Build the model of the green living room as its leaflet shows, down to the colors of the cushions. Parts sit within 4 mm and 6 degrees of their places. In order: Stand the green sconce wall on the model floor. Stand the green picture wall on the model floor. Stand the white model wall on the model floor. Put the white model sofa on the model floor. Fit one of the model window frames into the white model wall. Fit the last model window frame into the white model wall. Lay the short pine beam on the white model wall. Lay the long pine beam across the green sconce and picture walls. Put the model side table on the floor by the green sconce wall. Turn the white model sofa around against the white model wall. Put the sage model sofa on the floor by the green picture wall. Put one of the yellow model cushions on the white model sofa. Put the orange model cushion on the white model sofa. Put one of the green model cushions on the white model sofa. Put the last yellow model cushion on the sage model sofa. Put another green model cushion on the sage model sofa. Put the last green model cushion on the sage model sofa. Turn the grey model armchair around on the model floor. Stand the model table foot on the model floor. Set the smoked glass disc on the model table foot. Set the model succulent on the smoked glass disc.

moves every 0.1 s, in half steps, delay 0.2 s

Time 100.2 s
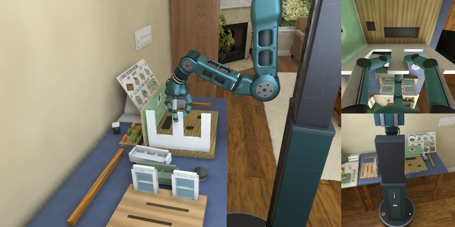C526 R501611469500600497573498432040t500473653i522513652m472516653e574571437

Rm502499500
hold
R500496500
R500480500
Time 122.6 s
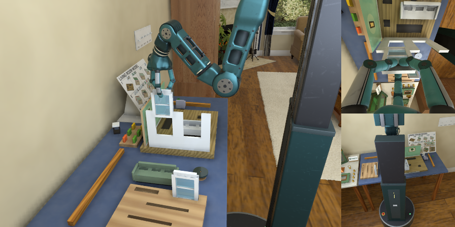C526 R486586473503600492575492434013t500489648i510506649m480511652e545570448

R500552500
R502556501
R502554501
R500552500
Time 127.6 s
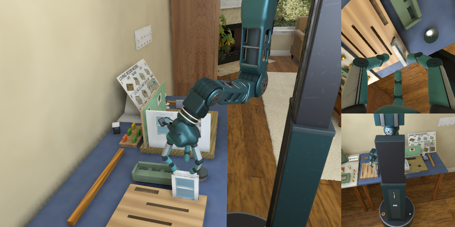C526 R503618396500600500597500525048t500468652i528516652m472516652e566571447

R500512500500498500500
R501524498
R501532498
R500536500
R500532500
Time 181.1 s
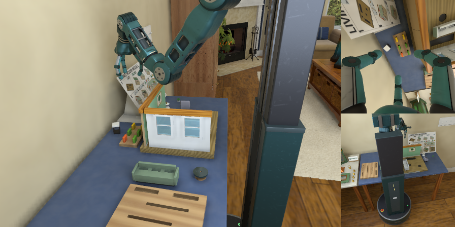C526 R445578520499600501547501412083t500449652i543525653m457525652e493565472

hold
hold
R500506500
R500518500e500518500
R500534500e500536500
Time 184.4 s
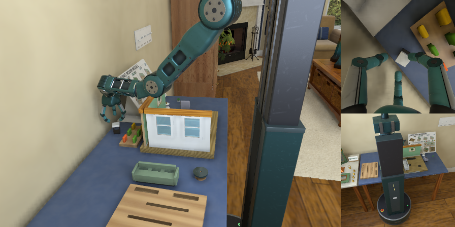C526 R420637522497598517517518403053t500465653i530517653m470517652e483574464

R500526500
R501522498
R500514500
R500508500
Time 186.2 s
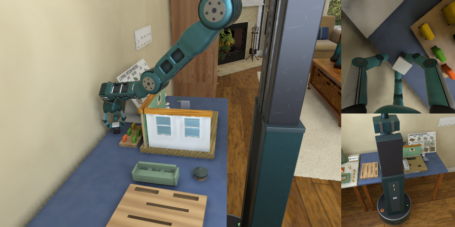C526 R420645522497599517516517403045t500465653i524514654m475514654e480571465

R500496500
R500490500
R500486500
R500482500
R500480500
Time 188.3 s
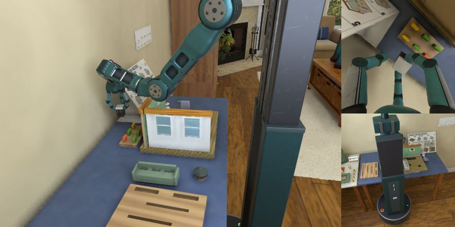C526 R432617519502598518491518402045t500465653i524514654m475514654e486577462

R503492500
hold
hold
hold
R500492500e500492500
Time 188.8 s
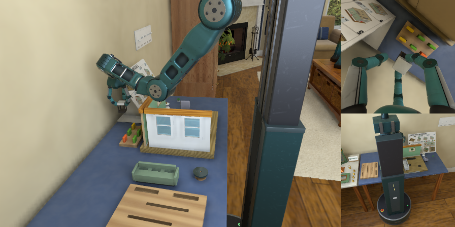C526 R434613518503599517486517402045t500465653i524514654m475514654e486577462

R500478500e500476500
R500462500e500462500
R501452498e500456500
R501448498e499456502
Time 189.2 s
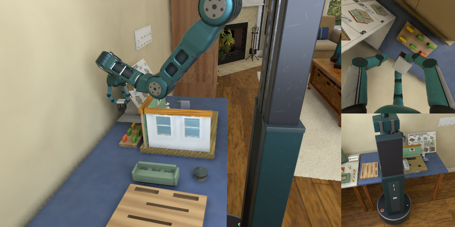C526 R434609518503599517486517402045t500465653i524514654m475514654e486575462

R500452500e499458502
R499458502e499460502
R500460500e500460500
R500460500e500460500
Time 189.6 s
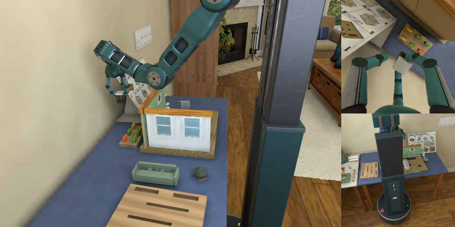C526 R434599518503599517486517402045t500465653i524514654m475514654e486565462

R500462500e500460500
R500466500e500460500
R500476500e503466500
hold
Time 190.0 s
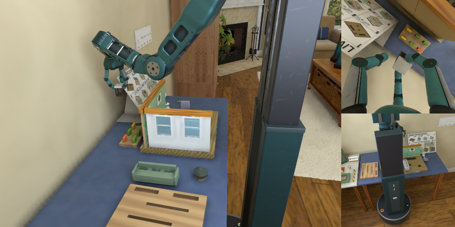C526 R434589518503599517486517402045t500465653i524514654m475514654e486554462

hold
hold
hold
R519494502501506498500
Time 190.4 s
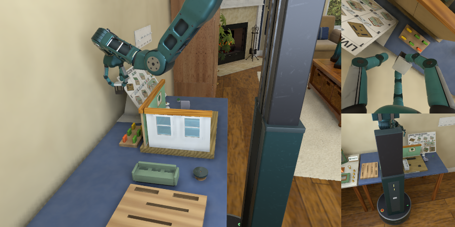C526 R434588518503599517486517402045t500465653i524514654m475514654e486552462

R543490506500514497500
R571486510500522497500
R591480513501528496500
R607478516502536494500
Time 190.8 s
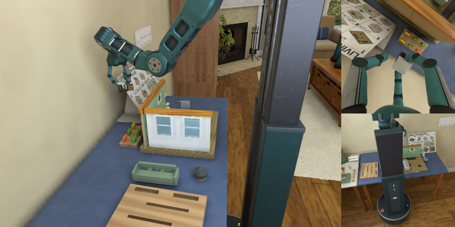C526 R440587519505598517480517404045t500465653i524514654m475514654e488553462

R619476517503540492500
R623480515503540492500
R619488514503540492500
R605504512502538494500
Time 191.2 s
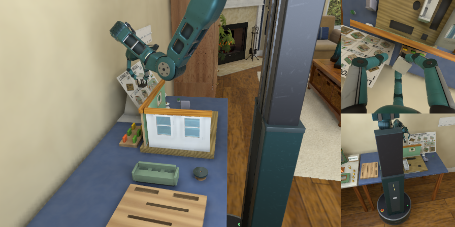C526 R465582522513598516455520413045t500465653i524514654m475514654e496558463

R588520511498536496500
R575544511497534498500
R567568512496532499500
R563592514497526500500
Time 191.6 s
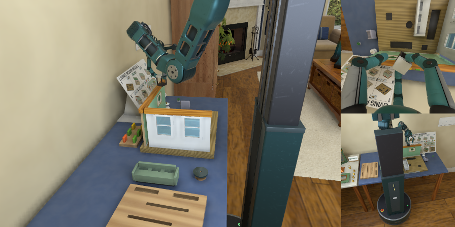C526 R487584525519597512433522429045t500465653i524514654m475514654e505561464

R557606514499522502500
R549610515501516506500
R542610515502510507500
R536608516503506505500
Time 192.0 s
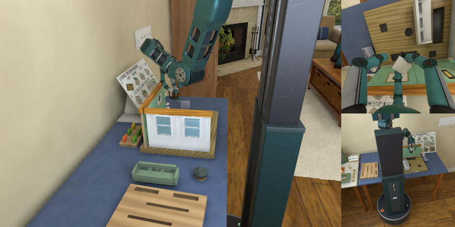C526 R500605528520598505420519443045t500465653i524514654m475514654e513564463

R529600515503504505500
R518578509503502505500
R509554505505502504500
R503528502
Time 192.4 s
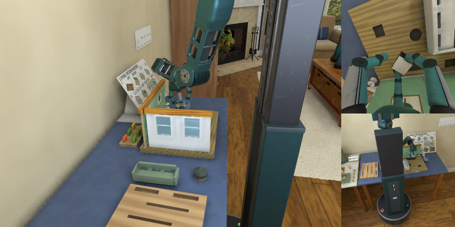C526 R508630531516599506417516447045t500465653i524514654m475514654e518565463

R502506501
hold
hold
R499512502502498501500
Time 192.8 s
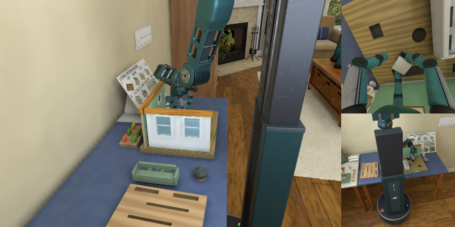C526 R509634532515599507416516448045t500465653i524514654m475514654e518565463

R499526502
R499522502
R499512502
hold
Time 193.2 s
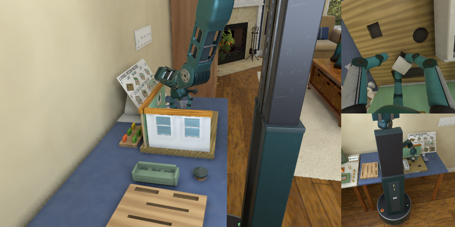C526 R508637532514599508417516447045t500465653i524514654m475514654e518565463

R500502500
R500502500
hold
hold
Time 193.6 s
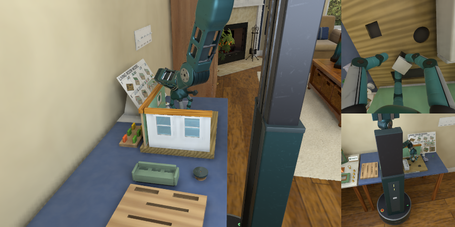C526 R508638532514599508417516447045t500465653i524514654m475514654e518565464

Ri497498499m503498499
Ri499499500m501499500
Ri501500500m499500500
Rt500498500i501501500m499501500
Rt500497500i502501500m498501500
R500496500t500496500i502501500m498501500
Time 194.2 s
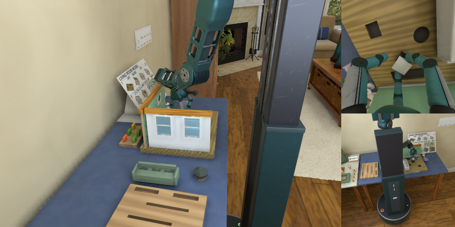C526 R508638532514599508417516447045t500465653i525514655m475515654e518565464

R500480500t500496500i503502500m496502500
R500464500t500499500i505503499m494503499
R501464498500494503500t500502500m496502499
R502474497501486506500t500504500i502501499m499501499
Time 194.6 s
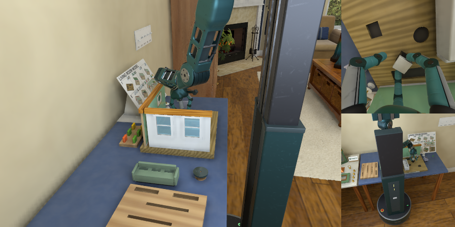C526 R508635532514599508417516447053t500460653i528516655m472516654e519566463

R501482493503472510500t500504500i500500499
R499488489504458514500
R500496484505450517500i500500499m501500499
R501502483505450517500
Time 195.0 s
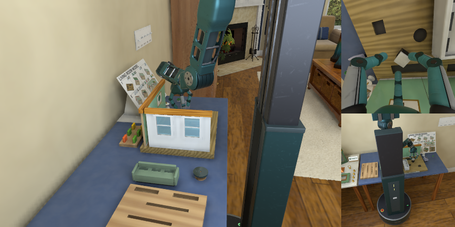C526 R508630531509599510423513438055t500464653i530518653m469518653e522568457

R503506487506458512500
R502508494505470509500
R498506499503486505500
R500502500502496501500
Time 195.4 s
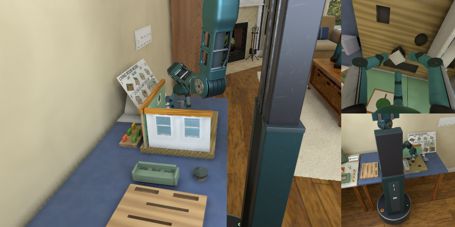C526 R508630528494599514448509415053t500465653i530517652m470517652e530570445

hold
hold
R498514499500502500500
R500528497
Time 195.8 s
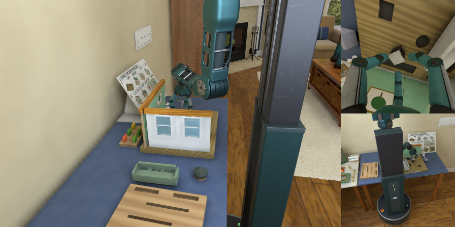C526 R508631528490598515454509412053t500465653i530518652m470517652e531571443

R498534499500502500500
R500532500
R500524500
R500516500
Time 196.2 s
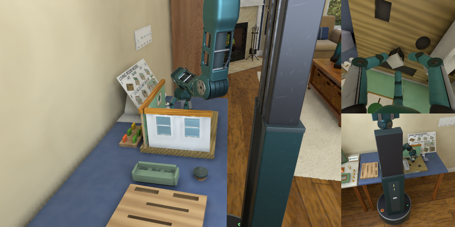C526 R508637528491598515453509412053t500465653i530518652m470517652e531571444

hold
hold
R500500500
hold
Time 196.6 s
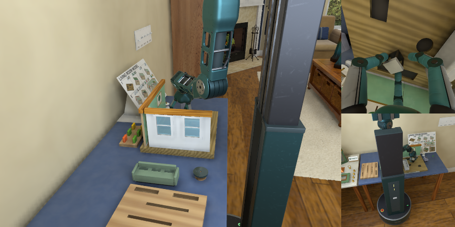C526 R508640528491598515453509412053t500465653i530518652m470517652e531571444

Rt500504500i498499500m502499500
Rt500509500i493496500m507496500
Rt500512500i490494500m510494500
Rt500506500i491495500m509495500
Rt500500499i495497500m499500500
Rt500505498i498499499m504497498
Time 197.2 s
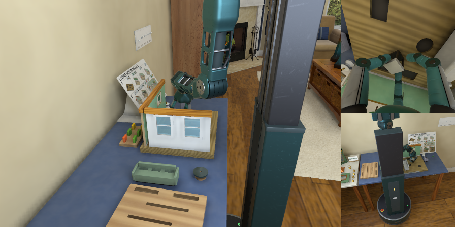C526 R508640528491598515453509412039t500473654i523513653m475515653e531571444

Rt500511497i494497497m510494496
Rt500514495i490494494m515491493
Rt500513495i490494495m517490493
R500496500
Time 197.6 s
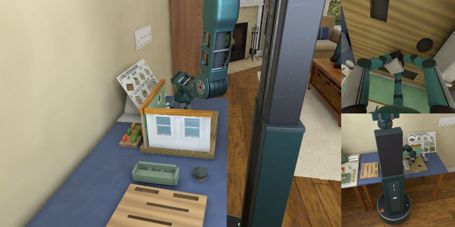C526 R508640528491598515453509412034t500474653i518510651m475515653e531571444

R500490500i497498499m516491493
R500486500i498499499
R500482500
R500480500
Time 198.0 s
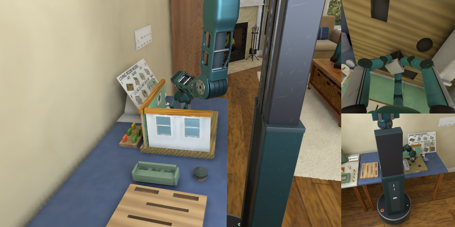C526 R508639528491598515453509412029t500475653i512507648m475515653e531571444

R500480500
R500488500
hold
hold
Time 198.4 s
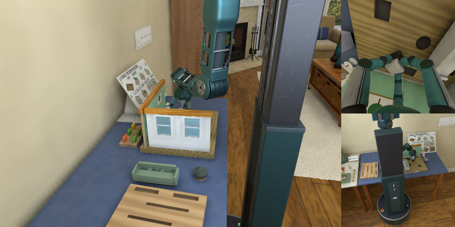C526 R508634528491598515453509412029t500475653i512507648m475515653e531571443

R492494494499488502500
R483488486500474503500
R466480468501462506500i497500499
R450476450498454509500i497500499
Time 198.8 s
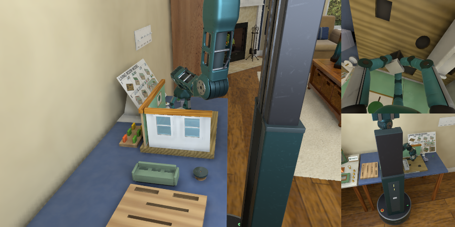C526 R506633527489598514459508409029t500475653i512507648m475515653e532571442

R439476435497450510500i497500499
R437482425497450510500i497500499
R440494415495452509500i497500499
R448506411494454508500i497500499
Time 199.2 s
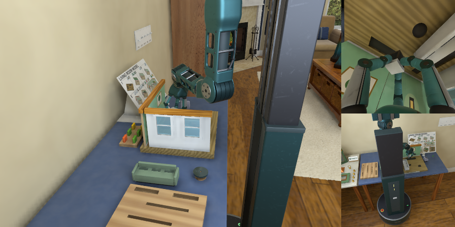C526 R497629517481598509487506401029t500475653i512507648m475515653e535571435

R459520422494462508500i496500499m516490493
R469532443497472508500i496500499
R477540464501480506500i496501499
R484538482502486504500i496501498
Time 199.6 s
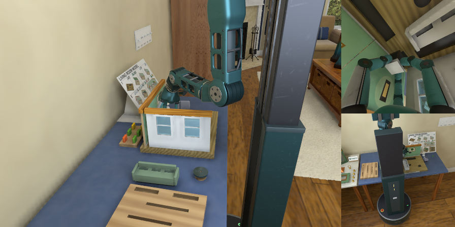C526 R485630499474597498520504402029t500475653i512507648m475515653e540570428

R493524492i496501498
R497508498i496501499
R500500500499500502500i496501499m516490493
Ri496501499m516490493
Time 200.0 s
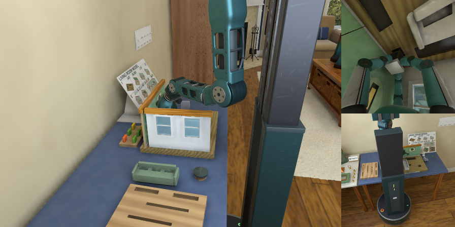C526 R481637494472596496531505405029t500475653i512507648m475515653e541570427

Ri496501499m516490493
R500500500i496501499m516490493
R500506500i496501499m516490493
R498512499i496501499m516490493
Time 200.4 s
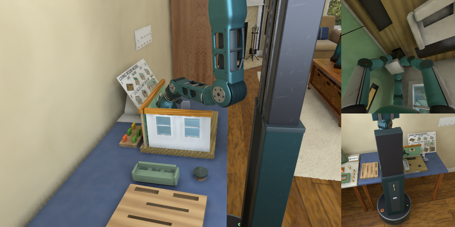C526 R481637493472596495531505405029t500475653i512507648m475515653e541570427

R498512499499498502500i496501498m516490493
R500510500t499511496i496501498m516490493
R505506504t499511496i496502499m516490493
R506502505501500498500t499511496i496502499m516490493
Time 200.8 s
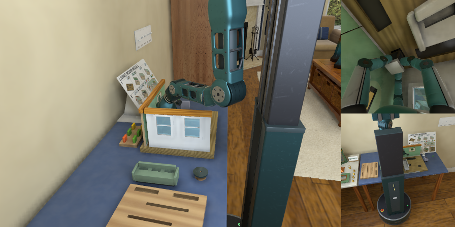C526 R481639493471596495532504405029t500475653i512507648m475515653e541570427

R502502501505500494500t499511496i496502499m516490493
R497502498507500488500t499511496i496502499m516490493
R494502495508500486500t499511496i496502499m516490493
R494504495509500489500t499511496i496502499m516490493
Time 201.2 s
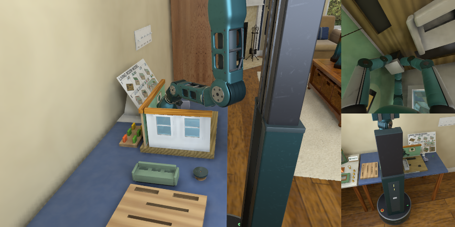C526 R482640494473596496532505405029t500475653i512507648m475515653e541570427

R495506496505500494500t499511496i496502499m516490493
R498508499t499511496i496502499m516490493
Rt499511496i496502499m516490493
R500502500t499511496i496502499m516490493
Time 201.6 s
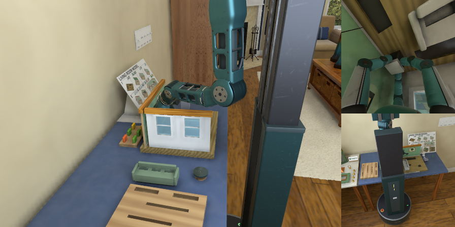C526 R481641493481598501532508406029t500475653i512507648m475515653e542570429

Rt499511496i496502499m516490493
R500500500t499511496i496502499m516490493
Rt499508497i497502499m512492495
Rt500503499i499501500m504497499
Rt500499500i501500500m499500500
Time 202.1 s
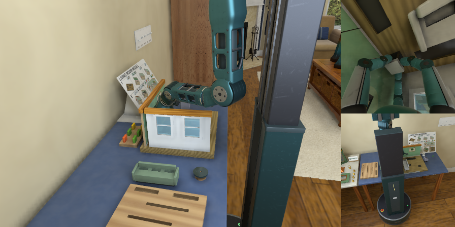C526 R481642493481598501532508406029t500475653i512507648m475515653e542570429

Rt500499500i501501500
Rt500498500i502501500m499501500
Rt500498499i503502500m499501499
Rt500494499i508504501m496503499
Rt500493500i512507503m494504500
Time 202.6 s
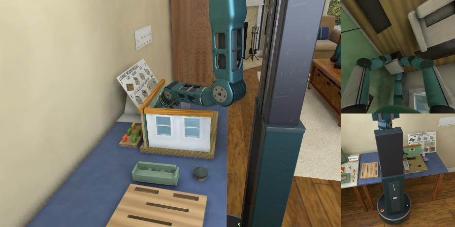C526 R481642493481598501532508406034t500472653i514508648m473516653e542570429

Ri512507503m496502500
Ri509505503m499500500
Ri506503502m502499500
hold
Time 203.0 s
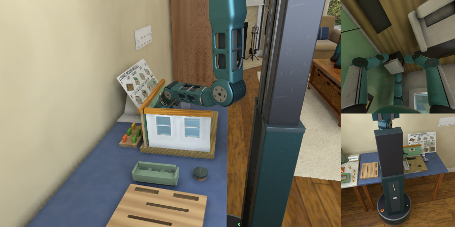C526 R481642493481598501532508406050t500466653i524514651m468519653e541570429

hold
hold
R500498500
R503486500
R506472499
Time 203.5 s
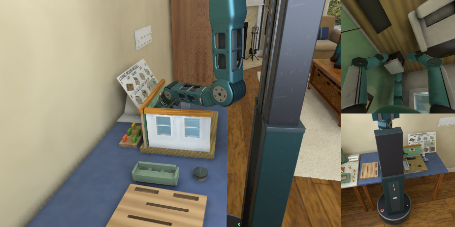C526 R481642493481598501532508406053t500465653i529517652m470517653e542570429

R506466499
R506470499
R506484499
R502494501
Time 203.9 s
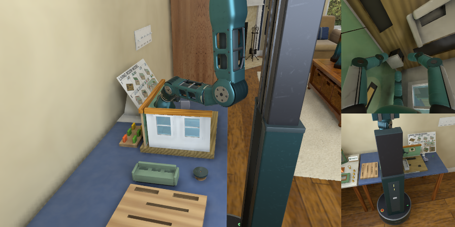C526 R482636493480598501532508406053t500465653i530517652m470517653e543570428

hold
hold
R504488501496512499500t500498500i503501500m498501500
R512474501492524501500t500492500i507504500m493504500
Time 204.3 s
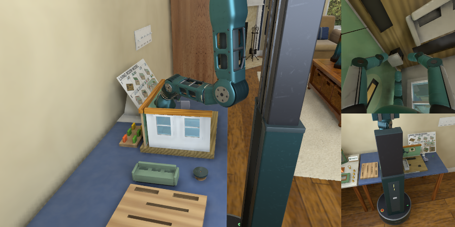C526 R482634493481598501532508406053t500465653i530517652m470517653e543570427

R524466501490538503500t500487500i512507500m489507500
R542466502489548501500t500484500i515508500m486508500
R553474504490556497500t500483500i516509500m484509500
R559486503494560495500t500483500i516509500m484509500
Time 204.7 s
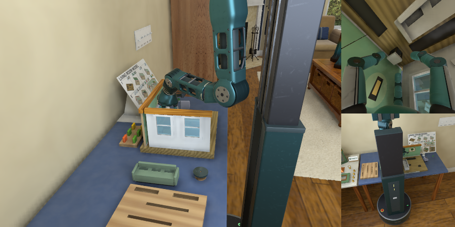C526 R488628493479598500506501400077t500452653i540523653m460523653e543570426

R560494504495562493500t500484500i515508500m485509500
R561498507495562491500t500490499
R555500510495562491500
R553502514493562489500
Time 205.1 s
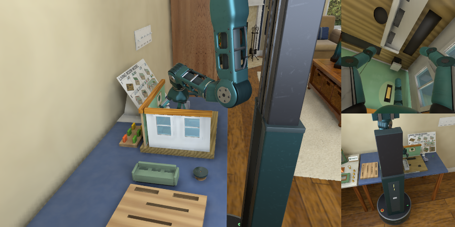C526 R499625494483598503465497406115t500434653i557533653m443533653e544569424

R550504514493562487500
R546504513493560487500
R540506511493558489500
R534510509493556489500
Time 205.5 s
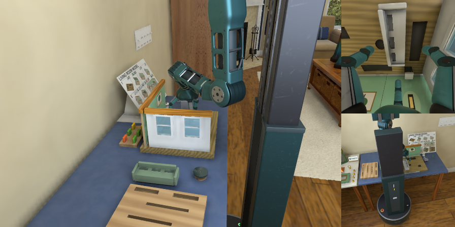C526 R511626497492600504426497433121t500432652i559534653m440534653e541570427

R522510504493544492500
R510508503495532493500
R504504501498516496500
R500502500498504499500
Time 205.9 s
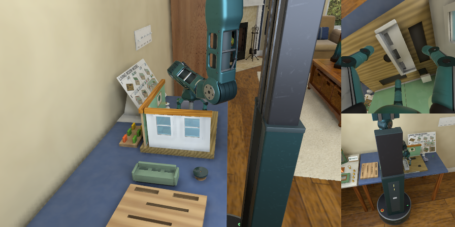C526 R518628498499600501406500465121t500432652i559534653m440534653e536571434

hold
hold
R500516500
R502532501
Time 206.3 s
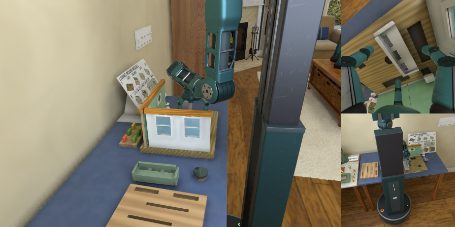C526 R518628498500600500405500470121t500432652i559534653m440534653e535571436

R500540500
R500542500
R500540500
R500532500
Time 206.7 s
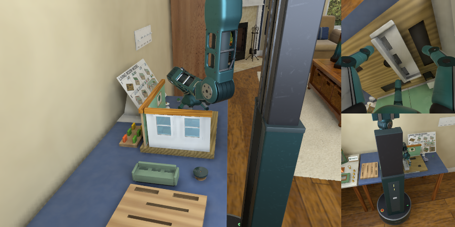C526 R518635499501600500405501470121t500432652i559534653m440534653e534571436

R500522500
R500512500
hold
hold
